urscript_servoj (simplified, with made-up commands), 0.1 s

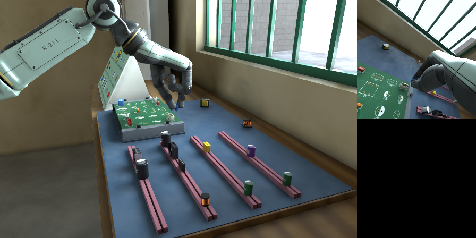R joints -11 13 107 -9 -76 12, 666 101 97, 13 1 -99, 99 -4 13, 0, tips 19 46 149, 22 66 151, 8 53 78, -13 51 69. Torso joints 696. Base. Camera 551 -527 291, 18 92 -35, 98 -19 -2
servoj([-0.1896, 0.2245, 1.8656, -0.1484, -1.3313, 0.2123])
rq_move(255)
set_thumb([0.019, 0.046, 0.149])
set_index([0.022, 0.066, 0.151])
set_middle([0.008, 0.053, 0.078])
set_ring([-0.013, 0.051, 0.069])
set_torso([0.696])
set_base([0.000, 0.000, 0.0000])

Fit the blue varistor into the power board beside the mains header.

servoj([-0.3042, 0.2007, 1.8903, -0.2280, -1.3324, 0.3054])
set_thumb([0.020, 0.053, 0.146])
set_index([0.023, 0.058, 0.148])
set_base([0.000, 0.000, -0.0001])
